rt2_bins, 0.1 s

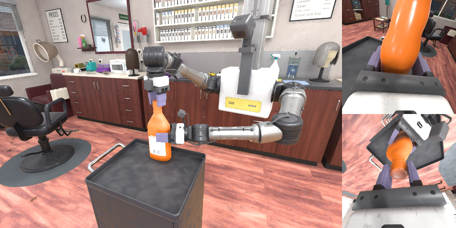R 651 -203 1070, 0 0 -100, 20 98 0, 38. L 651 -199 930, 51 -86 0, -86 -51 0, 67. Base. Camera 1153 223 1272, -76 -54 -36, -57 82 -3

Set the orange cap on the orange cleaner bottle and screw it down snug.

0 128 128 128 128 128 128 172 128 128 128 128 128 128 88 128 128 128
